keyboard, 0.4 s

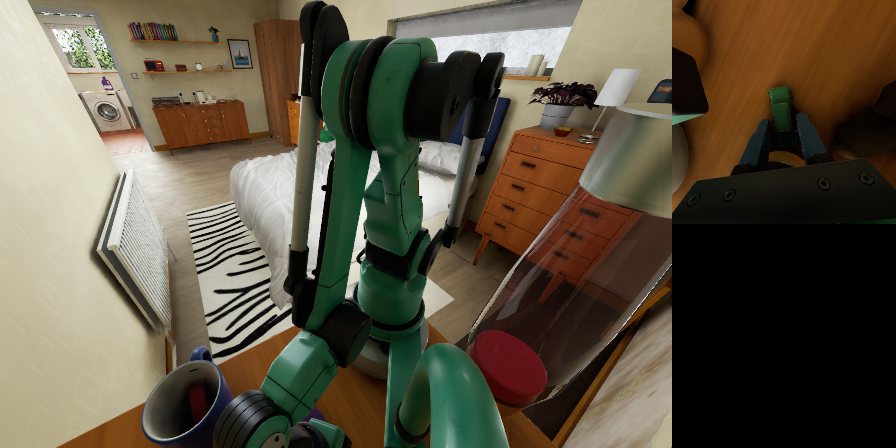R 11 380 42, 39 92 -8, -36 7 -93, 27. Camera 405, 0 56 83, 100 0 0

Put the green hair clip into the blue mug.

> x27
